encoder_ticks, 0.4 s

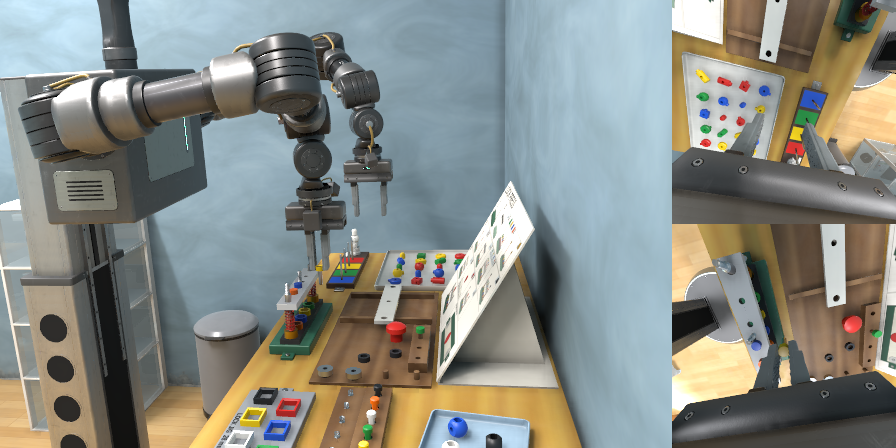R joints 100 3 -108 109 -70 4 -75, 429 -28 144, 1 0 -100, 100 0 1, 14. L joints 112 37 -121 112 -67 9 -108, 493 278 181, 1 0 -100, -100 0 -1, 54. Torso joints 728. Base. Camera 687 -1191 502, -18 96 -23, 98 17 -6
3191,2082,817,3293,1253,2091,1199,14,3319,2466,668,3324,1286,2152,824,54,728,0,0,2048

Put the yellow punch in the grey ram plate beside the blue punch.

3220,2009,812,3343,1286,2095,1318,0,3320,2464,668,3323,1285,2154,824,54,727,0,0,2048
